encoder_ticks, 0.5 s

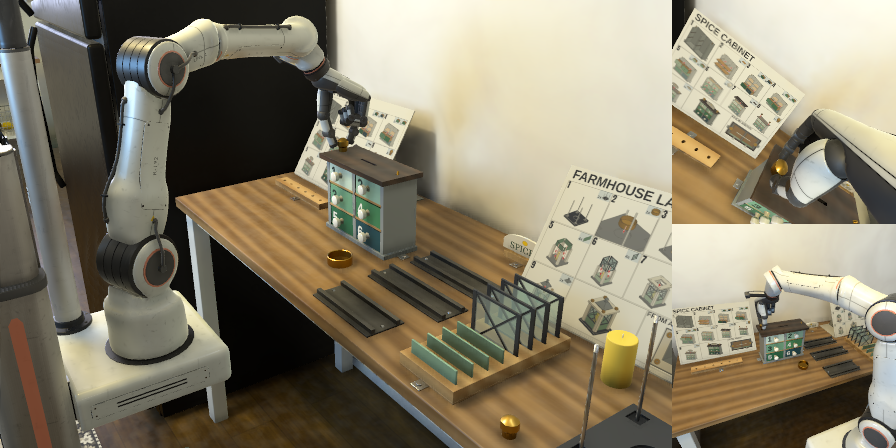R joints -23 9 87 -33 59 14, 660 223 233, 0 1 -100, 100 1 0, 15, tips 21 41 176, 22 92 178, 9 63 99, -14 58 88, -31 57 79. Torso joints 363. Base. Camera -218 -1162 694, 48 78 -39, 85 -53 -2
1786,2148,3039,1675,2716,2205,15,21,41,176,22,92,178,9,63,99,-14,58,88,-31,57,79,363,0,0,2048

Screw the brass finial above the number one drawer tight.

1786,2149,3037,1675,2718,2204,0,2,52,176,41,81,178,9,63,98,-14,58,89,-30,58,78,363,0,0,2048
